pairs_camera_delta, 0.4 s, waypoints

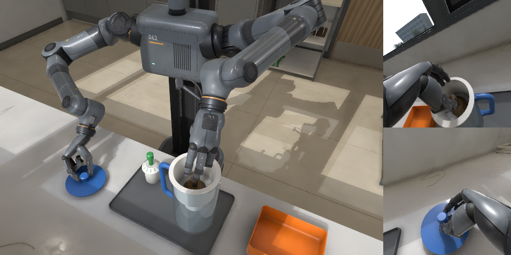R -360 159 915, 38 92 2, -89 37 -26, 12, tips 17 25 124, 25 61 125, 6 45 63, -14 43 56. L 3 87 671, -19 79 58, 7 -58 81, 48, tips 17 -14 123, 26 -79 125, 6 -79 124, -13 -40 67. Camera 765, 0 -73 -68

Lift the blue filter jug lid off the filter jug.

R: position x=+0 y=+0 z=+0 rotation rx=-0.3 ry=-0.7 rz=-0.6 grip=-1 thumb thumb_x=+0 thumb_y=-1 thumb_z=+0 index index_x=+0 index_y=+1 index_z=+0 middle middle_x=+0 middle_y=+0 middle_z=+0 ring ring_x=+0 ring_y=+0 ring_z=+0 | L: position x=+5 y=+15 z=+14 grip=-10 thumb thumb_x=+0 thumb_y=-5 thumb_z=+0 index index_x=+0 index_y=+5 index_z=+0 middle middle_x=+0 middle_y=+5 middle_z=+0 ring ring_x=+0 ring_y=+0 ring_z=+0
